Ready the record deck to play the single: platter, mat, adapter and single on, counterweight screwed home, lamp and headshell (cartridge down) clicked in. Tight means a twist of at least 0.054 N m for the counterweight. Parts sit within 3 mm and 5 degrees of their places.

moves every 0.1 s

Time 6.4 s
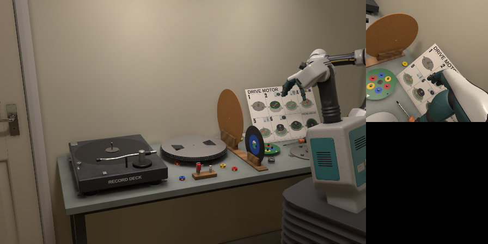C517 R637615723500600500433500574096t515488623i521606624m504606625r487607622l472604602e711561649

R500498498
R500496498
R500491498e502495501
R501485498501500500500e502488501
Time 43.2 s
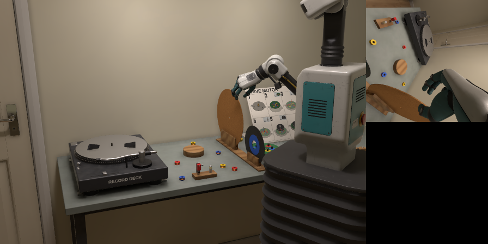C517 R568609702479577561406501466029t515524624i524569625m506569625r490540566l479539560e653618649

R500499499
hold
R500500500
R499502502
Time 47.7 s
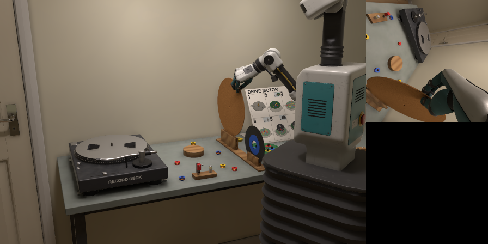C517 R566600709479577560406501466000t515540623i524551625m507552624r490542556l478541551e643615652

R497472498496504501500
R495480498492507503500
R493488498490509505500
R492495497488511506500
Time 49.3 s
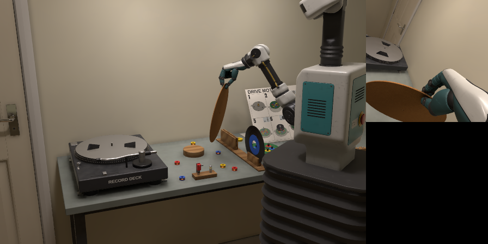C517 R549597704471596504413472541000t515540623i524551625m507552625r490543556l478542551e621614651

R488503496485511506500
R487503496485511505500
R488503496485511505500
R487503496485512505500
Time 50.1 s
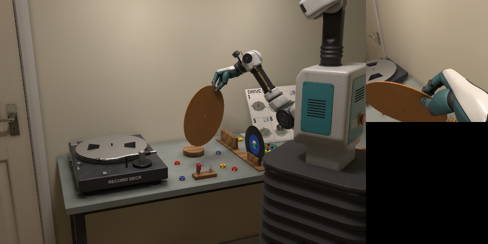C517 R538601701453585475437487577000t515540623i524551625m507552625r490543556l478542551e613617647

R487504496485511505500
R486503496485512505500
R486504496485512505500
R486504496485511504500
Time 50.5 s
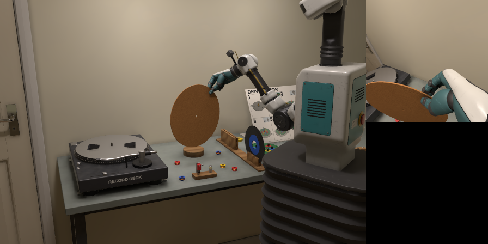C517 R531603700442574466451502587000t515540623i524551625m507552625r490543556l478542551e609618644

R487504496485511504500
R487504496484512505500
R487504496484512505500
R487504496485511504500
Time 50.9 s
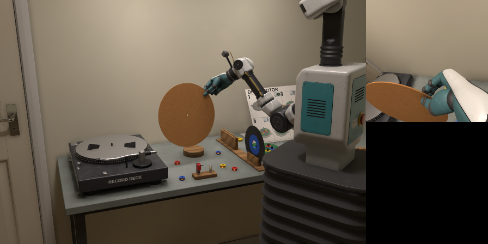C517 R525605698432561461466520592000t515540623i524551625m507552625r490543556l478542551e606619641

R487504495485511504500
R487505495485512504500
R487505496485512504500
R486506496484512504500
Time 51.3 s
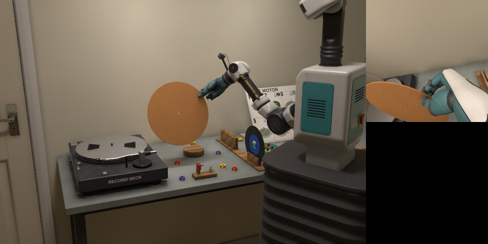C517 R519608697422548461480539590000t515540623i524551625m507552625r490543556l478542551e602620638

R487506496484512504500
R487505495485512504500
R487506495485512503500
R487506495485511503500
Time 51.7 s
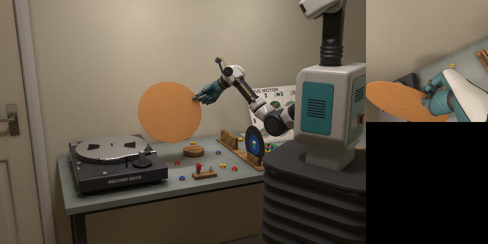C517 R513611696413536466492558581000t515540623i524551625m507552625r490543556l478542551e598621635

R488506495485511504500
R488507494484512504500
R487508494484512503500
R487507494485512503500
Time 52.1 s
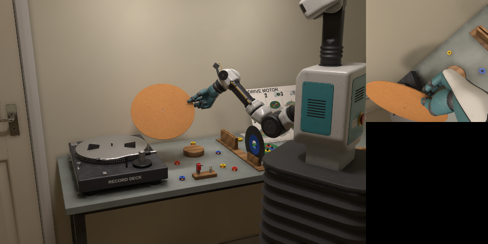C517 R507614695406525475502575566000t515540623i524551625m507552625r490543556l478542551e595622631

R487507494485512503500
R488508493484512503500
R489508493485512503500
R490507493486511502500
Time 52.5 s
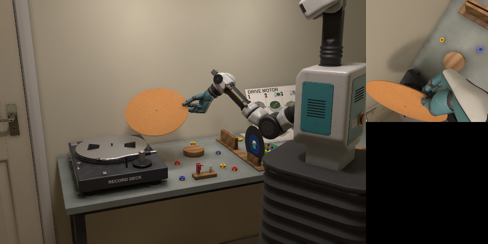C517 R502618693402516487508588547000t515540623i524551625m507552625r490543556l478542551e591622627

R491506494488509502500
R493503495492507502500
R496502496495504501500
hold
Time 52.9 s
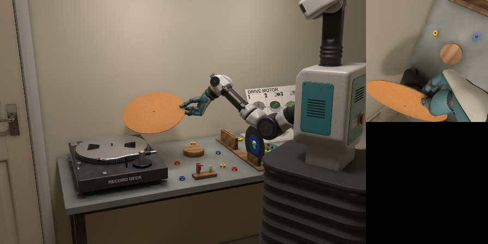C517 R499620692401514494511593536000t515540623i524551625m507552625r490543556l478542551e589622625

hold
hold
R499494498499501500500
R498490497497503501500
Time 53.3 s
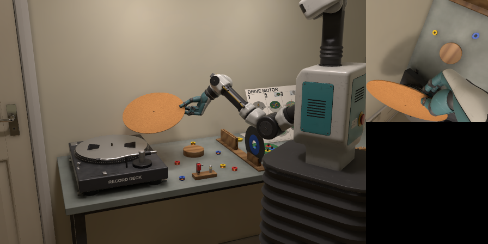C517 R499619692401514495511593534000t515540623i524551625m507552625r490543556l478542551e589622625

R497488496495504501500
R496487495494504501500
R496488495495503501500
R497491496496503501500
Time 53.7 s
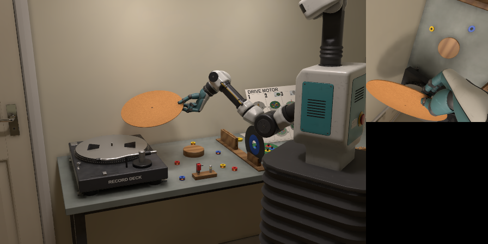C517 R498615691401512499512596526000t515540623i524551625m507552625r490543556l478542551e586619625

hold
hold
hold
B500500501
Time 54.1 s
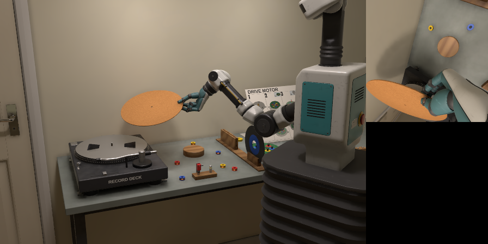C517 R497614691401512500512596525000t515540623i524551625m507552625r490543556l478542551e586619625

B504497510
B511491527
B518486544
B523483555
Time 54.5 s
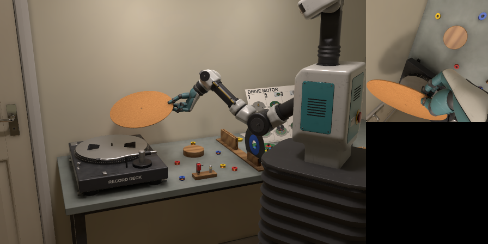C517 R483614686401512491509596526000t515540623i524551625m507552625r490543556l478542551e579619628

B525482559
B524482557
B519485547
B512490532
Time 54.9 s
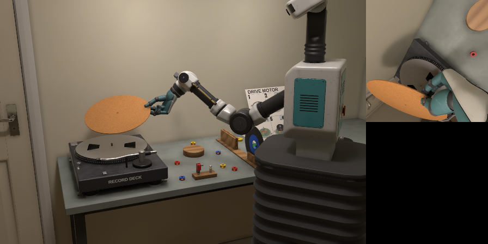C517 R459615677404512475505596527000t515540623i524551625m507552625r490543556l478542551e562619634

B505496514
hold
hold
hold
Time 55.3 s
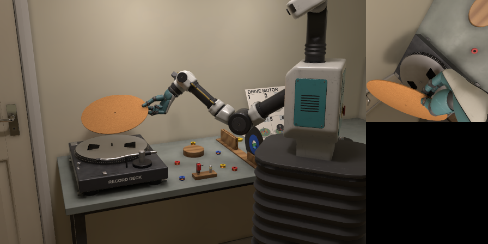C517 R458614674404512474504596528000t515540623i524551625m507552625r490543556l478542551e560619634

hold
hold
hold
hold
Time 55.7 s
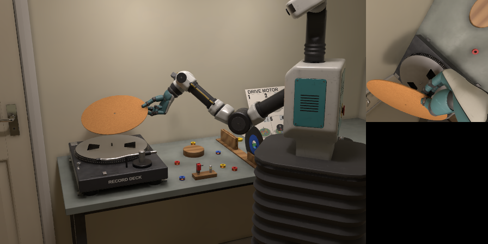C517 R457614675404512474505596527000t515540623i524551625m507552625r490543556l478542551e560619634

hold
hold
hold
R500501498499501500500
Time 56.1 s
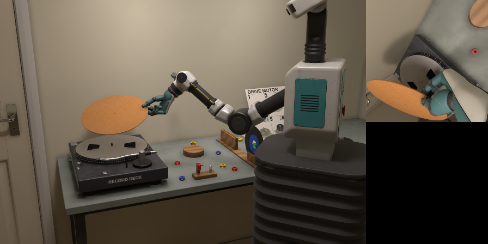C517 R458614675404512474505596527000t515540623i524551625m507552625r490543556l478542551e560619634

R499504496497502500500
R497510494494504499500
R495515491491506499500
R493524489487509498500t508540475m498481487
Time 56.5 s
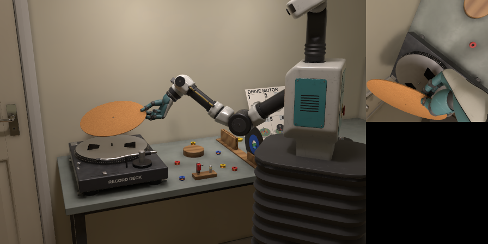C517 R456620672403511480508598516000t515540623i524551625m507552625r490543556l478542551e560620632

R492529488486510497500
R493529489487509497500
R495524490489507498500
R497516493492505499500m499482489
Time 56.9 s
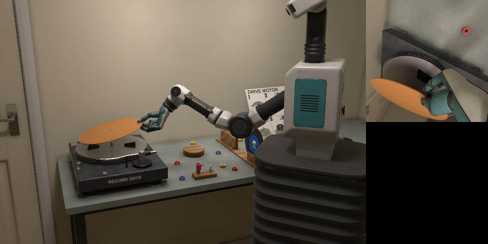C517 R453632669401512490513599497000t515540624i524551625m506552624r490543556l478542551e560621629

R498510495496503500500
R499503497498501500500
R501500498
hold
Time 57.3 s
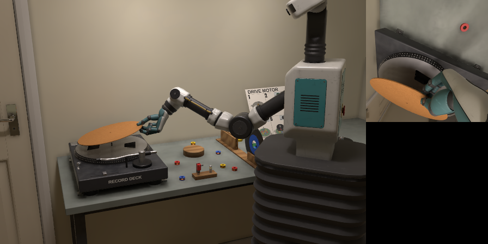C517 R452634668401512491513599494000t515540624i524551625m506552624r490543556l478542551e560622628

hold
R500499499501500500500
R500502499
R500506498502500500500
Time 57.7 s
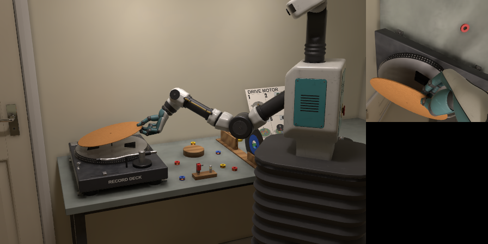C517 R452635669401513491513599495000t515540624i524551625m506552624r490543556l478542551e560622628

R501509498502499499500
R501509498502499499500
R501508499502500499500
R501507499501500499500
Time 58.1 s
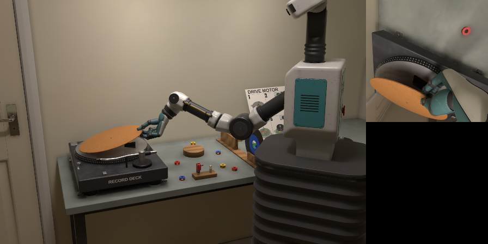C517 R452640669402515491515599498000t515540624i524551625m506552624r490543556l478542551e561622627

R501506499500500499500
R501505499500500498500
R501504498501500497500t507540475m499483490
R501504498501500497500
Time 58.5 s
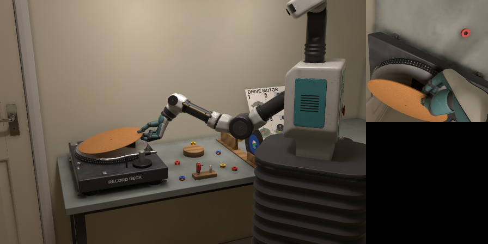C517 R452643669402518491519598498000t515540624i524551625m506552624r490543556l478542551e560622627

R501505498500500497500
R501505499500500496500
R501504499501500495500
R501504499501500494500
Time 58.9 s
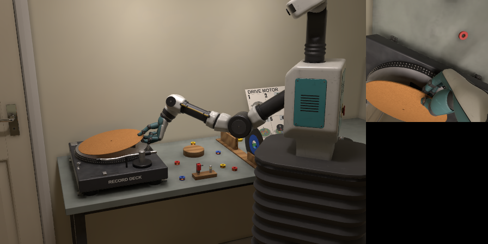C517 R453646669404525491525597499000t515540623i524551625m506552625r490543556l478542551e559621627

R501504499501500493500
R500503499501500492500i493477487m498481489
R501503499501500492500
R500501499501500494500
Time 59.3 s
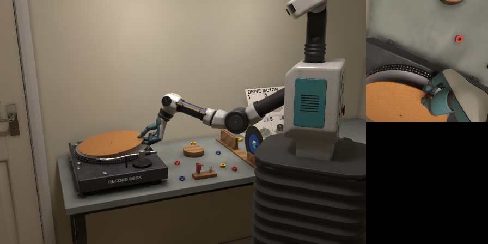C517 R453649669407535491535594500000t515541623i524551625m507553625r490543556l478542551e556616628

R501500499500500495500t507539476m498481487
R501499498
hold
hold
hold
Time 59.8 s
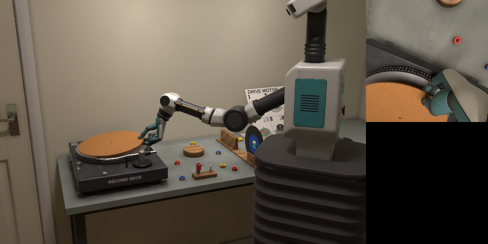C517 R453649669408538491538593499000t515541623i524551625m506553625r490543556l478542551e554614628

Rt504521491i497487494m499489494
Rt499500500i500499500m500499500
Rt500498500i500502500m500502500
Rt500496500i499504500m500504500
Rt500494500i501510500m500506499r500499502l500499501
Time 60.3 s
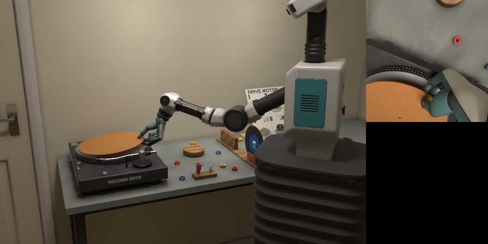C517 R453649669408538491538593499002t515537624i524555626m506555625r490543556l478542551e554614628

Rt501494500i500508499m500507500r500496504l501498505
Rt500497501i499505500m501508501r500499505l500499503
Ri499500500m501508502r500499503l501498506
R501500499m501507501r500501505
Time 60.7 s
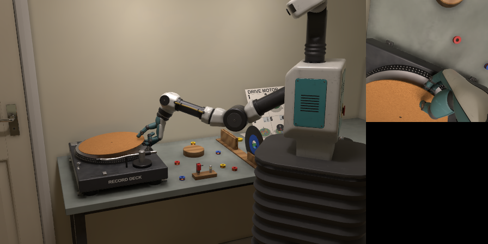C517 R453649668408538491538593499012t515533624i524561626m506559625r490541561l478540556e554614628

Rm500506501
R501499499m500506501l500500502
Rm500505502r500500502
R502498499l500500501
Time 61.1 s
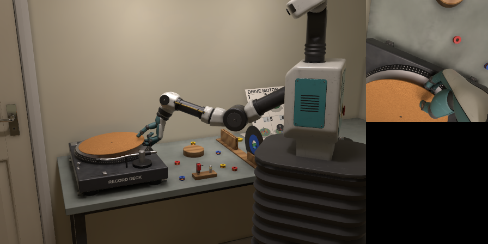C517 R453648669408538491538593499012t515533625i524560626m506561625r490541565l478539559e554614628

Rr500499501
R503499499r500499501
R504501499
R507501499
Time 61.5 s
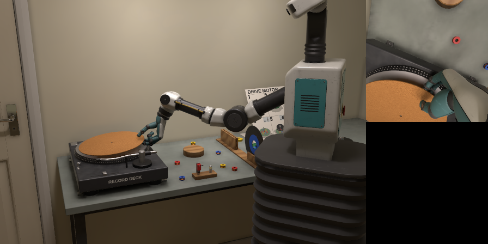C517 R453648669408538491538593499012t515533625i524560626m506561625r490540566l479539559e554614628

R509502500m501503502
R510502500
R511503500
R511502500m500503501
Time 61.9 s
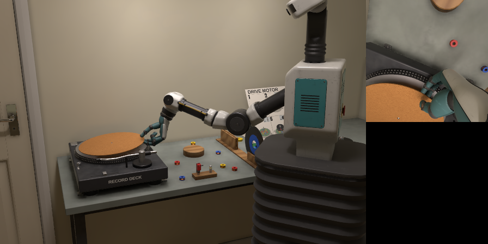C517 R457649669408538491538593499012t515533625i524560626m507560626r490540566l479539559e557618628

R511500500
R510494499m500502500
R509488499m500498499
R508482499m500497499
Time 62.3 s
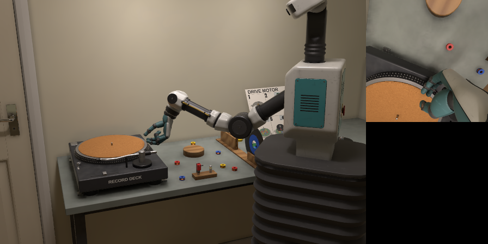C517 R461646669408538491538593499013t515533625i524560626m507562626r490540566l479539559e560621627

R507476499
R505472499
R502471499
R501474499
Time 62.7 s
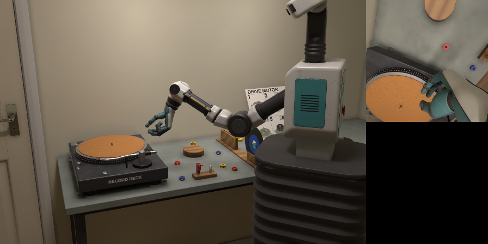C517 R463635669408538491538593499012t515533625i524560626m507560626r490540566l479539559e559620628

R500482499
R500490498
R500494498
hold
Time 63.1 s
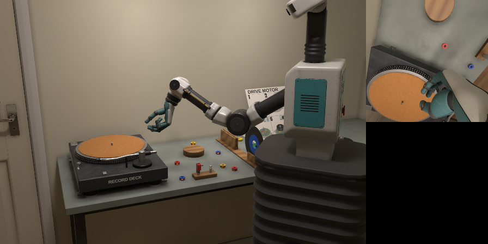C517 R463632669408538491538593499012t515533625i524560626m507560626r490540566l479539559e557618628

hold
hold
R503497505502499500500t500489500i500511500m500511500
R507494513504498500500t500479500i500521500m500521500
R514489525507496501500
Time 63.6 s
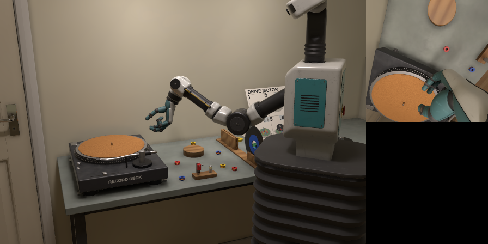C517 R464631673408538490538593504039t515520625i524574626m507574626r490540566l479539559e558618630

R520485535509495501500
R525481541511493500500
R528478544513492499500
R530476544514492499500
